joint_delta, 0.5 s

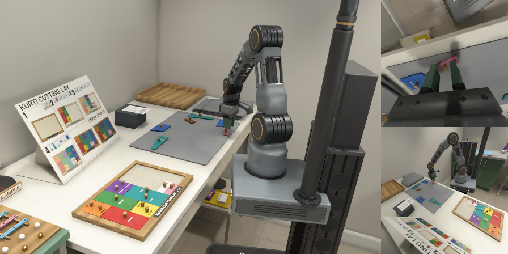R joints 68 16 125 0 39 -45, 199 -336 51, 0 0 -100, 38 93 0, 25. Torso joints 424. Base. Camera 255 1140 651, 7 -92 -39, -99 -10 5

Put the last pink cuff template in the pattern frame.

R502508500500492503500 B500500500
